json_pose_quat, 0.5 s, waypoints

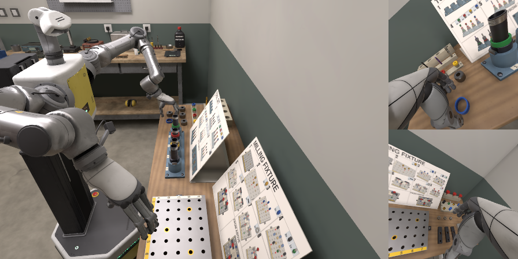R 413 -618 294, 0 0 -100, 81 -59 0, 104, tips 9 -10 133, 25 112 135, 7 113 135, -11 113 131. L 486 267 49, 0 0 -100, -100 0 0, 64, tips 12 -11 134, 25 -91 136, 7 -91 136, -11 -91 131. Base. Camera 524 -953 735, 8 83 -55, 100 -10 0
{"right": {"position": [0.413, -0.618, 0.294], "rotation": [0.001, -0.892, -0.453, 0.000], "gripper": 0.104, "thumb": [0.009, -0.010, 0.133], "index": [0.025, 0.112, 0.135], "middle": [0.007, 0.113, 0.135], "ring": [-0.011, 0.113, 0.131]}, "left": {"position": [0.486, 0.267, 0.049], "rotation": [0.000, 0.709, -0.705, 0.000], "gripper": 0.064, "thumb": [0.012, -0.011, 0.134], "index": [0.025, -0.091, 0.136], "middle": [0.007, -0.091, 0.136], "ring": [-0.011, -0.091, 0.131]}, "base": [0.000, 0.000, 0.000]}

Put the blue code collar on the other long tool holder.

{"left": {"position": [0.485, 0.267, 0.026], "gripper": 0.044, "thumb": [0.014, -0.023, 0.134], "index": [0.025, -0.081, 0.136], "middle": [0.007, -0.081, 0.136], "ring": [-0.011, -0.081, 0.132]}}
